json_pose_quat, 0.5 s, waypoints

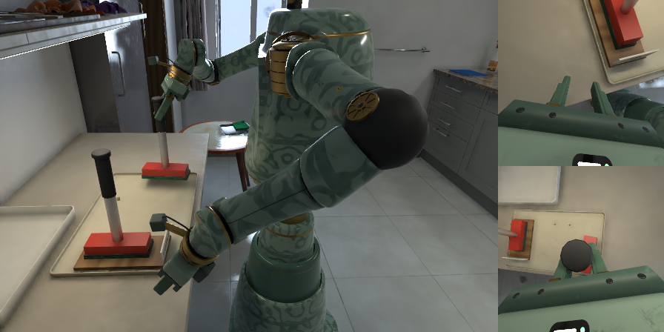R 422 -40 1111, 49 21 -84, 39 -92 0, 29. L 277 438 929, 54 -20 -82, -35 -94 0, 40. Base. Camera 107 904 1427, 3 -89 -45, -100 -5 3
{"right": {"position": [0.422, -0.040, 1.111], "rotation": [0.055, -0.941, -0.190, -0.273], "gripper": 0.029}, "left": {"position": [0.277, 0.438, 0.929], "rotation": [0.052, 0.939, -0.170, 0.295], "gripper": 0.040}, "base": [0.000, 0.000, 0.000]}

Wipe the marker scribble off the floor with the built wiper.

{"right": {"position": [0.465, -0.096, 1.130], "rotation": [0.004, -0.960, -0.018, -0.280], "gripper": 0.000}, "left": {"position": [0.277, 0.437, 0.929], "rotation": [0.053, 0.938, -0.174, 0.293]}}
